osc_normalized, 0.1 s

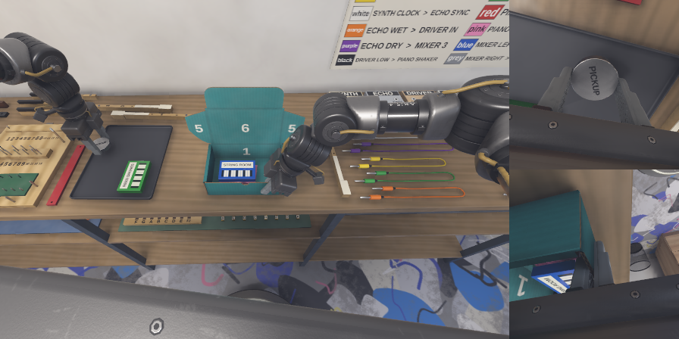R 451 18 37, -3 42 -91, -99 -12 -2, 3. L 545 554 52, 0 2 -100, 99 13 0, 54. Base. Head 7 55. Camera 122 10 599, 57 7 -82, 12 -99 0

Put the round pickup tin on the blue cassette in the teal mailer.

[0.000, 0.000, 0.000, 0.000, 0.000, 0.000, 1.00, -0.031, -0.132, 0.092, 0.000, 0.000, 0.000, 0.12, 0.000, 0.000, 0.000, 0.000, 0.000]
